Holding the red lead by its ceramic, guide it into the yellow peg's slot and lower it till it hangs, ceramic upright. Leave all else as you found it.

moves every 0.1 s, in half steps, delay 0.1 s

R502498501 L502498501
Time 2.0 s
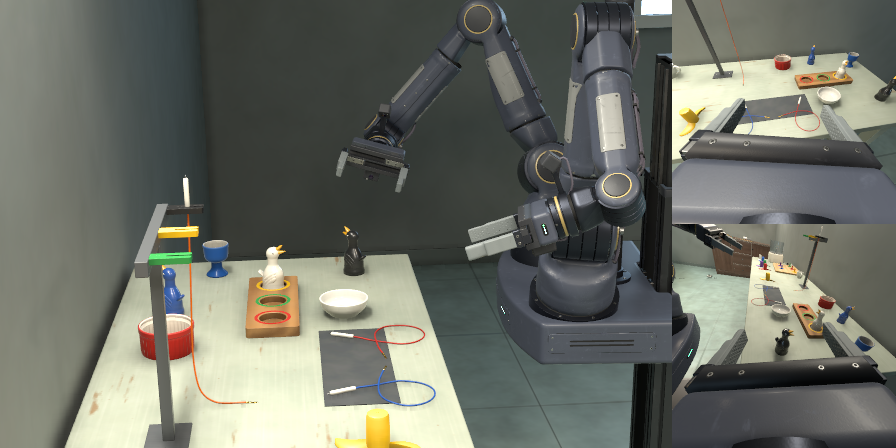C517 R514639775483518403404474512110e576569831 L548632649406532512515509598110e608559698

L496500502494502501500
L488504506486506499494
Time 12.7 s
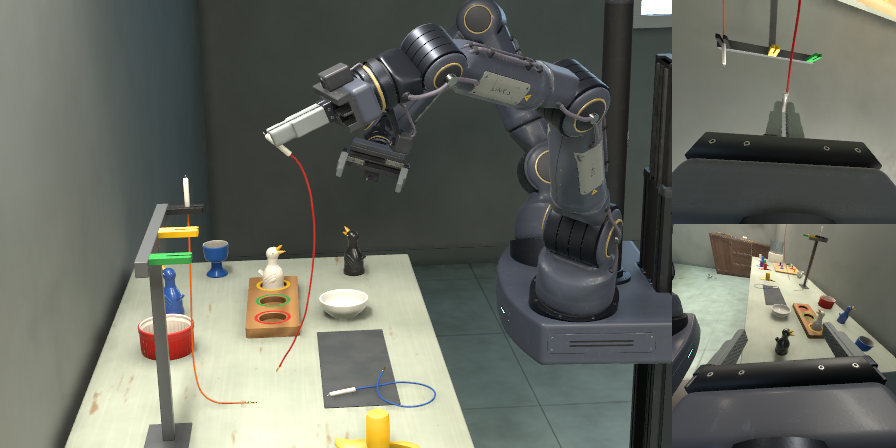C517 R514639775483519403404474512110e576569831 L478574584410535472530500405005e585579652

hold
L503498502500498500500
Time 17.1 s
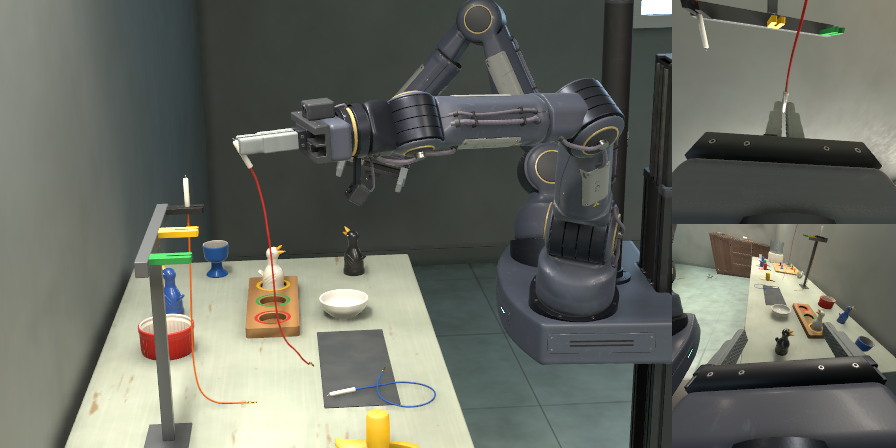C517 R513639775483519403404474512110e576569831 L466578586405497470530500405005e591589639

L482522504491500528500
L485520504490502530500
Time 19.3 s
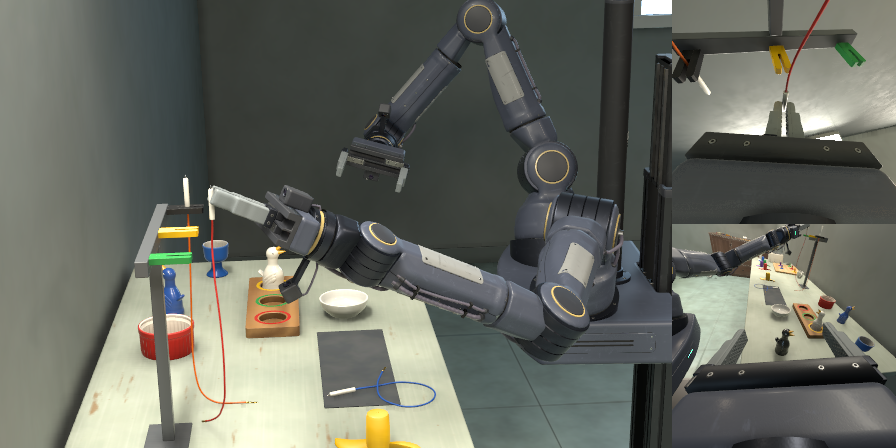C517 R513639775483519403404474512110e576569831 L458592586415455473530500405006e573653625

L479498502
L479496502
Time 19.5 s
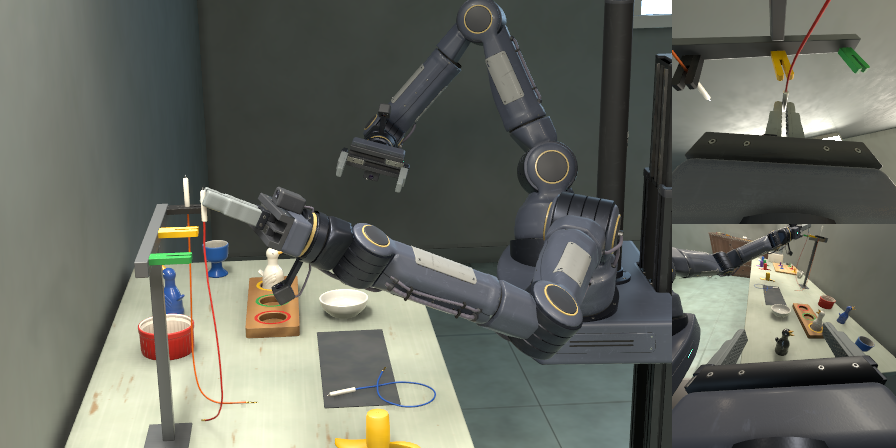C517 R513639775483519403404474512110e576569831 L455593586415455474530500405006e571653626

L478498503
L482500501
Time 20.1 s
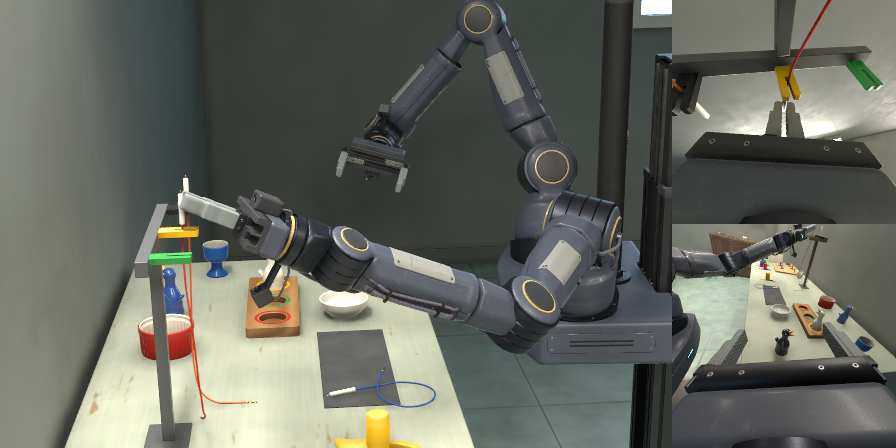C517 R513639775483519403404474512110e576569831 L449594585415455473530500405006e565653629

L500504503
L503502502
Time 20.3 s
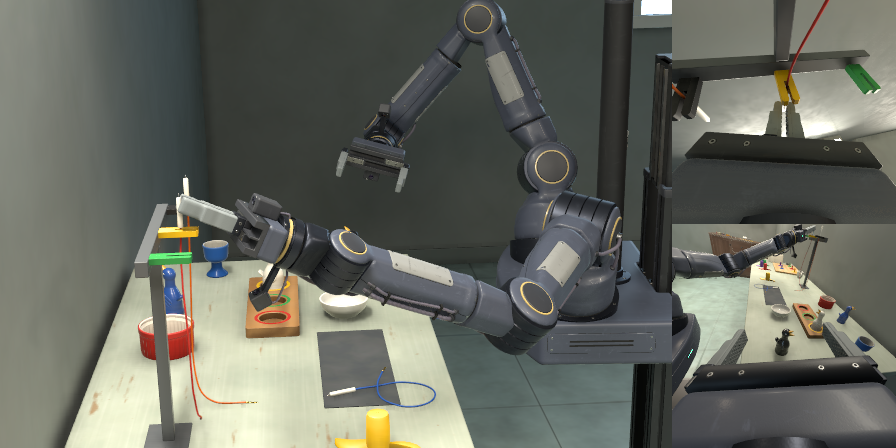C517 R513639775483519403404474512110e576569831 L448595585415455473530500405006e564654629

L503502502
hold
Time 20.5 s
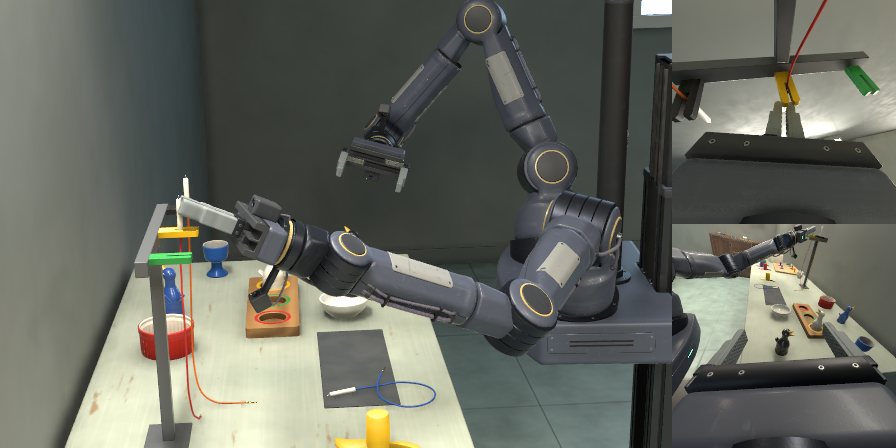C517 R514639775483519403404474512110e576569831 L449595586415454474530500405006e564654629

hold
hold
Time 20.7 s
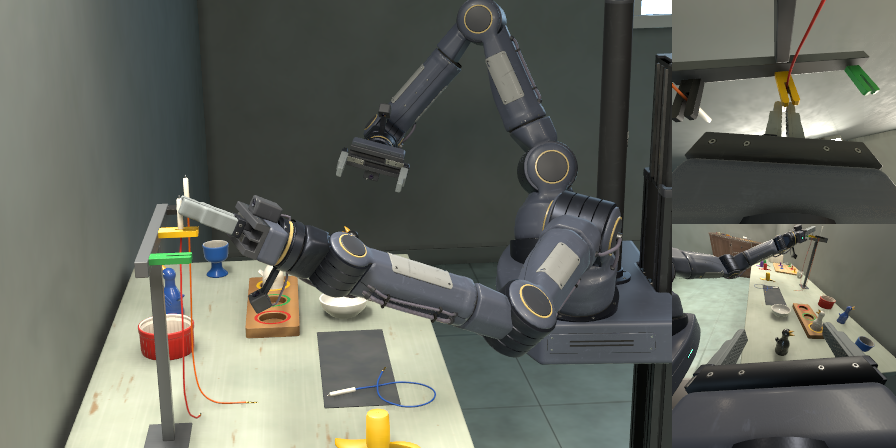C517 R514639775483519403404474512110e576569831 L449595586415454474530500405006e564654629

hold
hold
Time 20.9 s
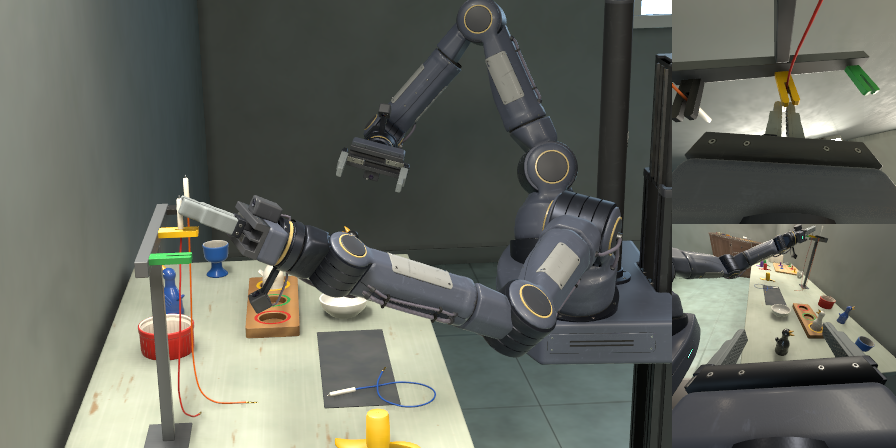C517 R514639775483519403404474512110e576569831 L449595586415454474530500405006e564654629

hold
hold
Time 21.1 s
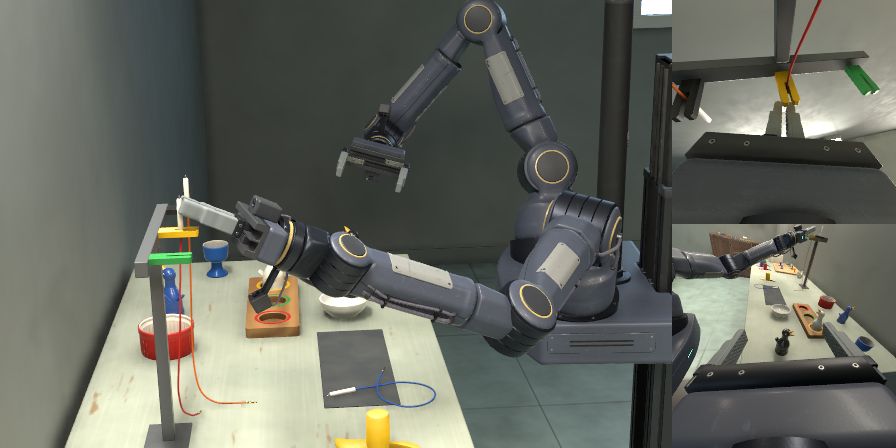C517 R513639775483519403404474512110e576569831 L449595586415454474530500405006e564654629

hold
hold
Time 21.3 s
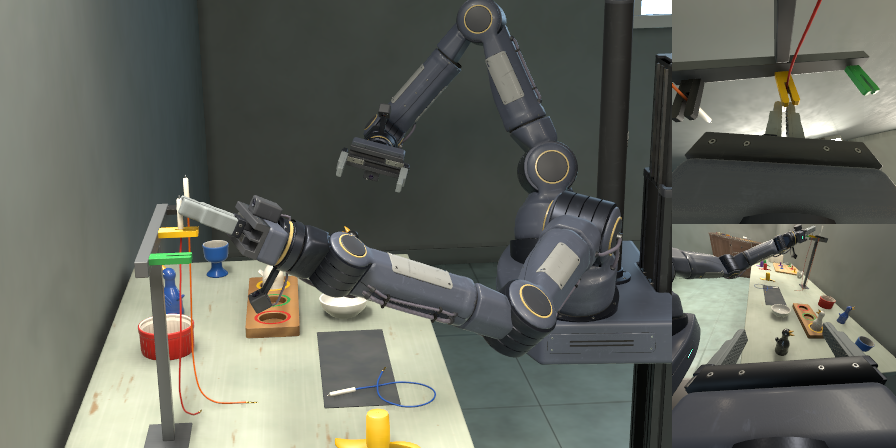C517 R514639775483519403404474512110e576569831 L449595586415454473530500405006e564654629

hold
L502504501501500498531
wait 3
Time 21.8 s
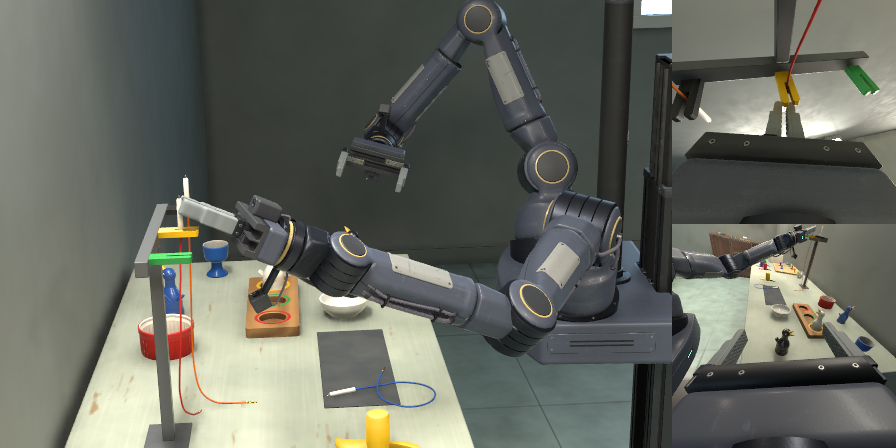C517 R514639775483519403404474512110e576569831 L449595586415454473530500405006e564654629

hold
hold
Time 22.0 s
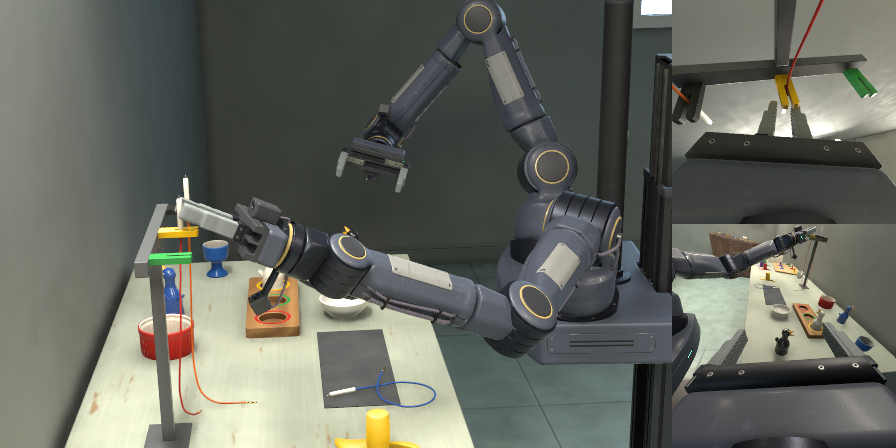C517 R513639775483519403404474512110e576569831 L448596585415455473530500405034e564654629

L503496502
hold
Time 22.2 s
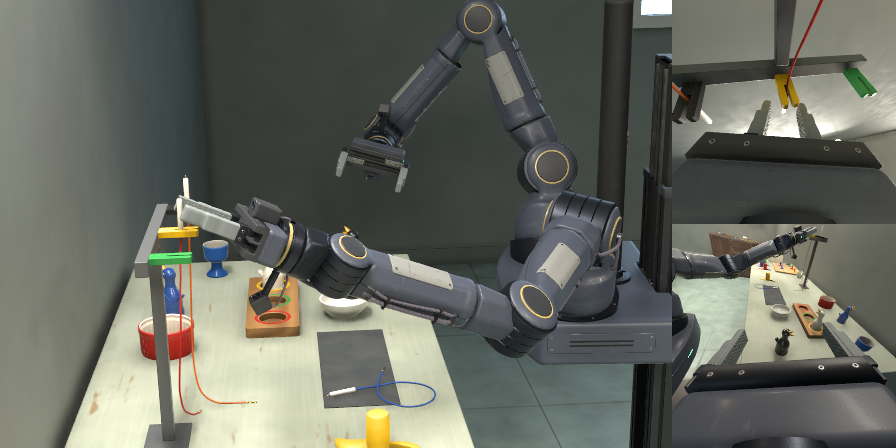C517 R513639775483519403404474512110e576569831 L448596585415455473530500405037e564654629

L505498504499500502516
L521498508
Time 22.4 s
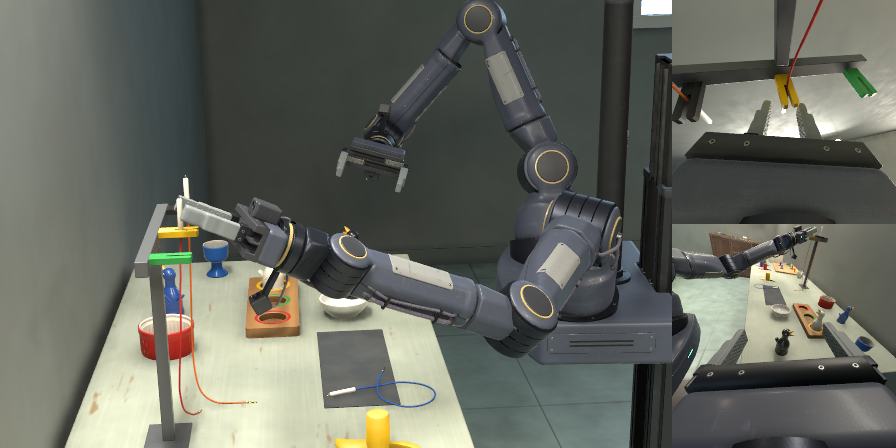C517 R513639775483519403404474512110e576569831 L449596586415454473530500405050e564655629

L538498513500500500525
L555496516
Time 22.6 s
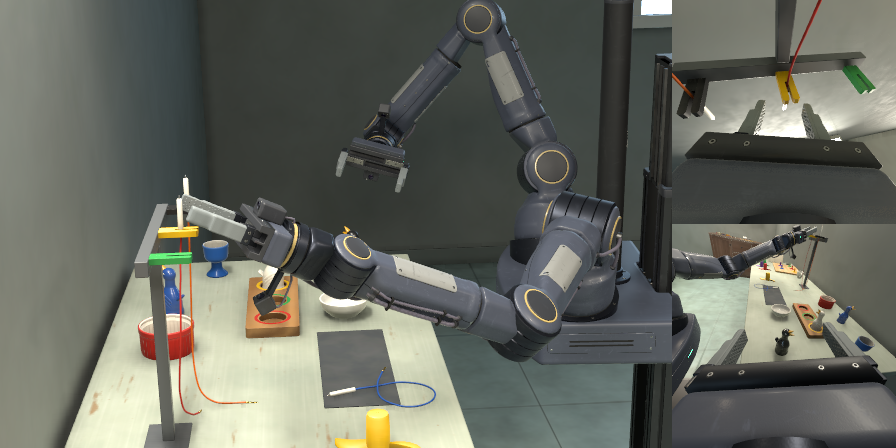C517 R513639775483519403404474512110e576569831 L453596587415454473530500405066e569656627

L565496523500500500531
L569498524
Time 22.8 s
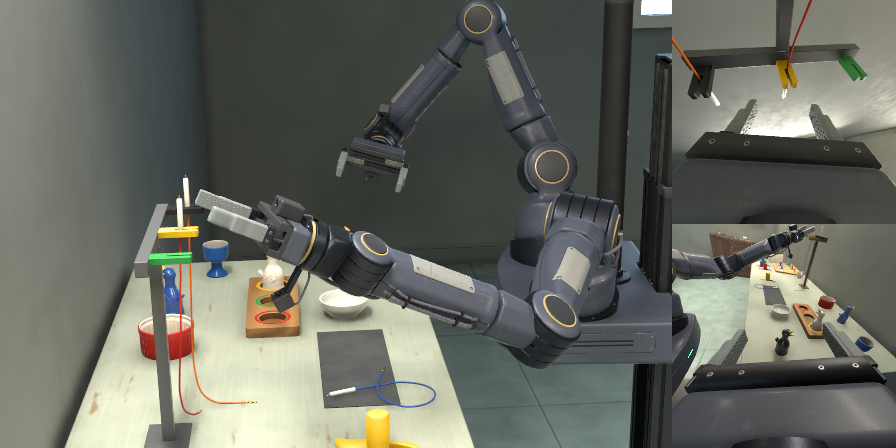C517 R514639775483519403404474512110e576569831 L459596589415455473530500405089e576658625

L570498523500500500521
L562496521
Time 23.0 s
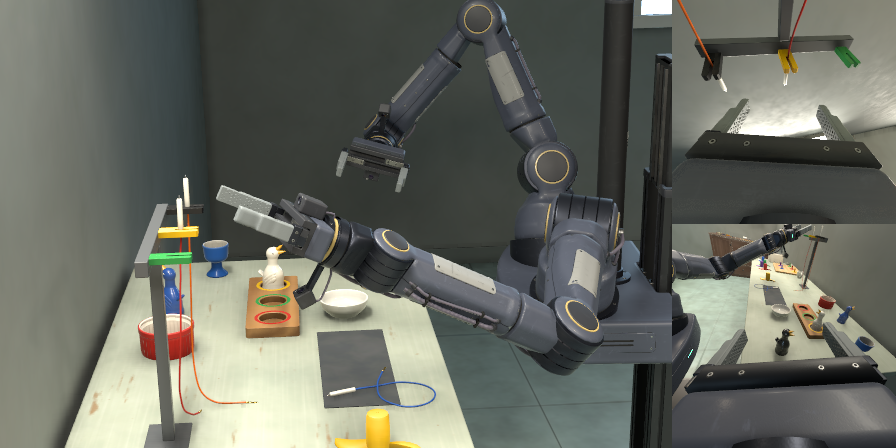C517 R514639775483519403404474512110e576569831 L467596591415455473530500405110e584660622

L548496519e542512494
L527498510
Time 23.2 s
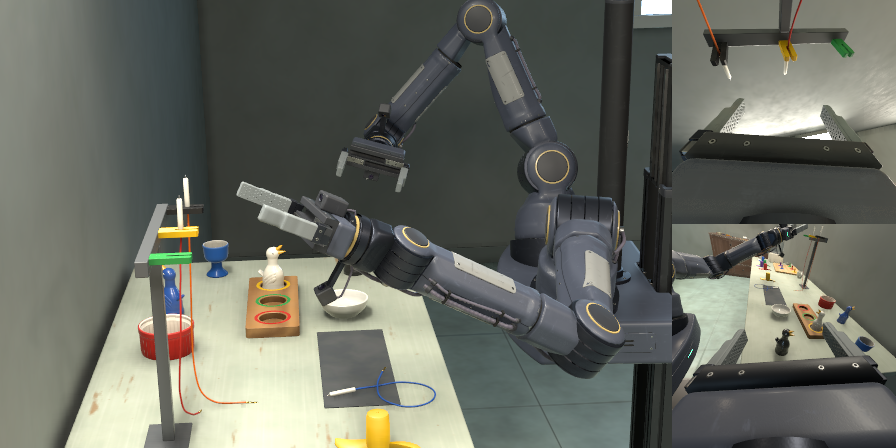C517 R514639775483519403404474512110e576569831 L473596593415455473530501405110e590661622

hold
L503496502
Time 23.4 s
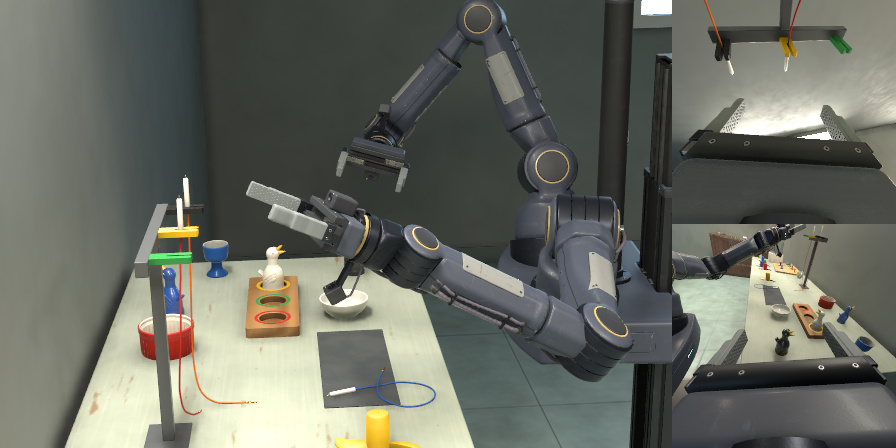C517 R513639775483519403404474512110e576569831 L473596593415455473530500405110e590661622

hold
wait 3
L503496502
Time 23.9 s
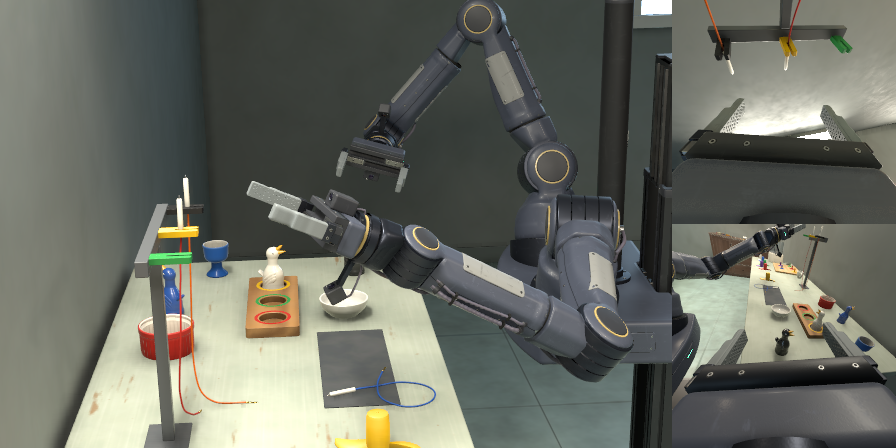C517 R513639775483519403404474512110e576569831 L474596593415455473530500405110e590661622

hold
L500496503
L500496503
hold
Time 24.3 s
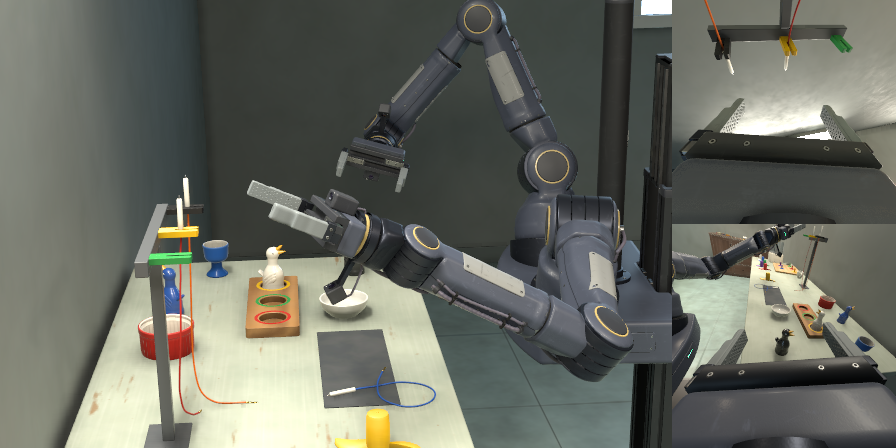C517 R513639775483519403404474512110e576569831 L473596593415455473530500405110e590661622

hold
hold
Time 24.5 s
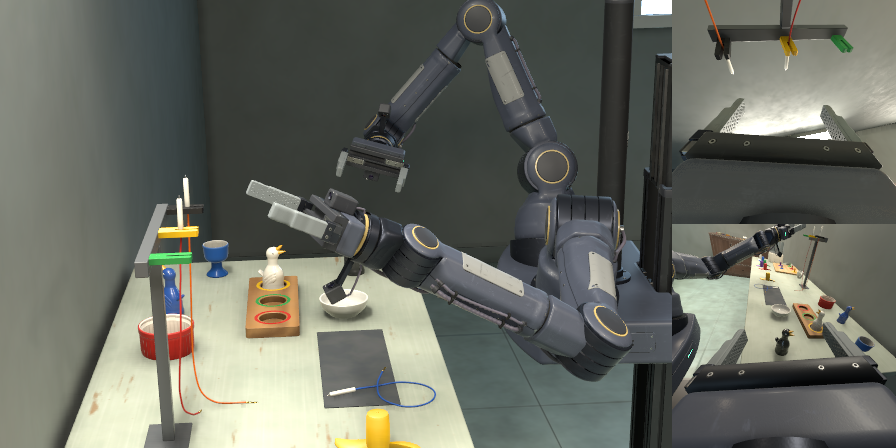C517 R513639775483519403404474512110e576569831 L473596593415455473530500405110e590661622

hold
hold
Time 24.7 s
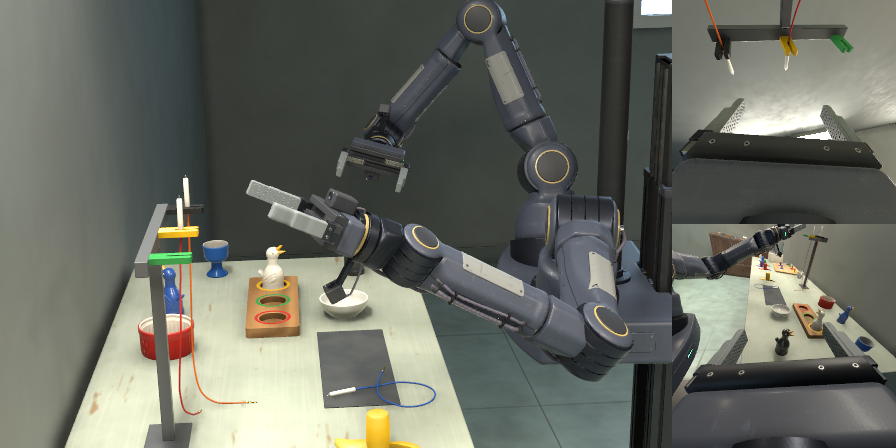C517 R513639775483519403404474512110e576569831 L473596593415455473530500405110e590661622

hold
hold
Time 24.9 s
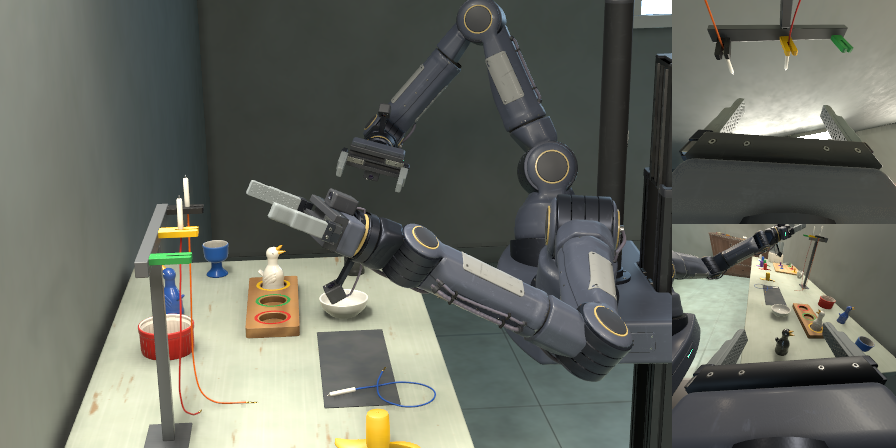C517 R513639775483519403404474512110e576569831 L473596593415455473530500405110e590661622

hold
hold
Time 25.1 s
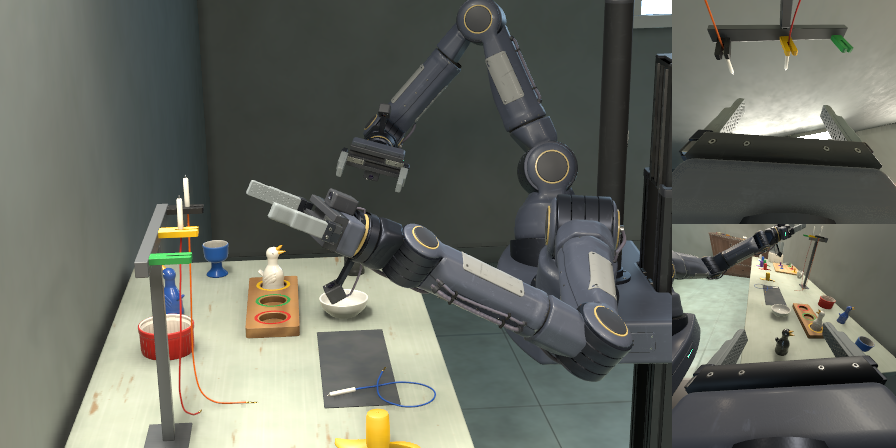C517 R513639775483519403404474512110e576569831 L473596593415455473530500405110e590661622

done
